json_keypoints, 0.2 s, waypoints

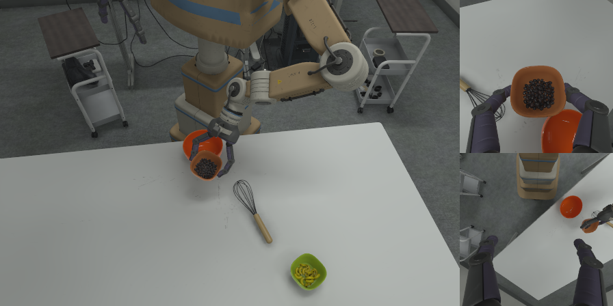R 346 3 429, 0 0 -100, 0 100 0, 126, tips 0 -74 146, 0 74 147. L 393 308 128, 66 -2 -75, 15 -98 16, 76, tips 0 49 146, 0 -44 147. Camera 780 688 914, -47 -36 -80, -61 79 0
{"right": {"points": [346.4, 2.8, 548.5, 346.2, -70.5, 428.7, 346.0, 75.6, 428.4], "thumb": [0.0, -74.4, 146.1], "index": [0.0, 73.6, 146.7]}, "left": {"points": [314.5, 311.0, 218.8, 400.6, 261.4, 136.0, 385.9, 355.3, 120.5], "thumb": [0.0, 49.4, 145.9], "index": [0.0, -43.5, 146.6]}}

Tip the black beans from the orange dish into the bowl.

{"right": {"points": [346.4, 2.7, 548.6, 346.4, -70.5, 428.7, 346.2, 75.6, 428.5]}, "left": {"points": [281.4, 295.8, 225.2, 353.6, 236.2, 139.8, 351.2, 315.5, 121.3], "thumb": [0.0, 37.4, 145.8], "index": [0.0, -24.9, 143.8]}}
